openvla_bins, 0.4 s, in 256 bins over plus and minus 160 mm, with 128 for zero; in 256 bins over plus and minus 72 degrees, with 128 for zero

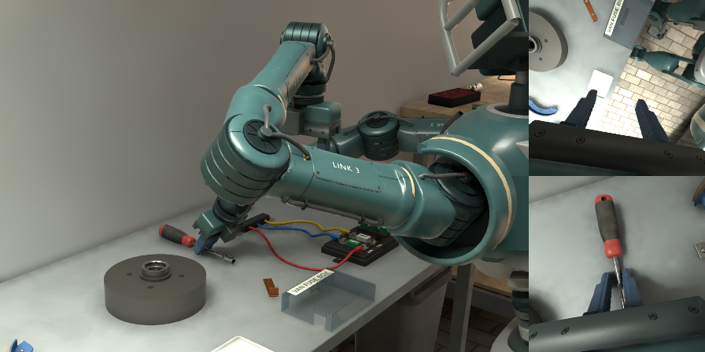R -137 158 1546, -46 65 61, 65 -22 73, 18. L 56 0 1099, -2 95 31, 88 17 -45, 60. Base. Camera 652, 2 -95 -31

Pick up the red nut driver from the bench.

128 128 128 128 128 128 0 128 128 128 128 128 128 140 128 128 128
